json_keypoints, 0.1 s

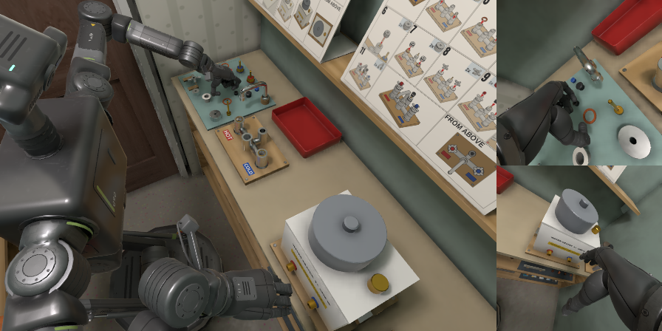R 361 -292 237, 0 0 -100, 100 0 0, 96, tips 15 -12 123, 21 106 124, 4 106 125, -13 107 122, -28 104 102. L 395 486 55, 0 0 -100, -96 -29 1, 30, tips 16 -16 107, 16 -78 107, 6 -43 74, -10 -40 66, -22 -39 59. Base. Camera 347 -406 834, 8 56 -82, 99 -17 -2
{"right": {"points": [361.8, -292.7, 357.2, 303.5, -292.4, 237.4, 419.5, -292.4, 237.0], "thumb": [14.9, -12.1, 123.1], "index": [21.1, 105.7, 124.2], "middle": [4.0, 106.3, 125.3], "ring": [-12.5, 106.7, 121.6], "little": [-28.2, 104.4, 102.2]}, "left": {"points": [396.0, 486.4, 175.2, 371.8, 478.5, 55.4, 419.2, 493.1, 55.1], "thumb": [15.8, -16.1, 107.1], "index": [16.2, -78.0, 107.2], "middle": [5.9, -43.4, 74.0], "ring": [-9.6, -40.1, 65.8], "little": [-21.6, -38.7, 59.5]}, "base": [0.0, 0.0, 0.000]}

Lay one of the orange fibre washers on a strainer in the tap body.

{"right": {"points": [361.8, -293.0, 357.2, 303.4, -292.7, 237.4, 419.4, -292.7, 237.0], "thumb": [14.9, -12.0, 123.1]}, "left": {"points": [395.3, 487.8, 161.1, 371.4, 480.1, 41.1, 418.9, 494.8, 41.0], "thumb": [16.0, -15.5, 106.7], "index": [16.2, -78.1, 107.3], "middle": [5.9, -43.4, 74.4], "ring": [-9.7, -40.4, 66.1], "little": [-21.4, -38.7, 59.8]}}
